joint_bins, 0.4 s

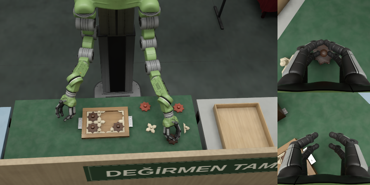R joints 10 -24 83 58 135 98 -98, 586 -355 108, 51 -35 -79, -57 -82 0, 28, tips 18 -22 146, 18 22 146, -18 22 146, -18 -22 146. L joints 7 15 39 52 149 78 -98, 739 314 40, 63 23 -75, 34 -94 0, 0, tips 18 6 146, 18 -7 146, -18 -17 147, -18 18 147. Torso joints 683. Base. Camera 1506 -63 1674, -56 10 -82, 9 99 5

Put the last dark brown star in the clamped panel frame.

128 127 128 129 128 128 128 57 128 128 128 128 128 128 128 128 128 128 128 128 117 112 150 144 112 156 123 0 128 128 128 128 128 128 128 128 128 128 128 128 128 128 128 128
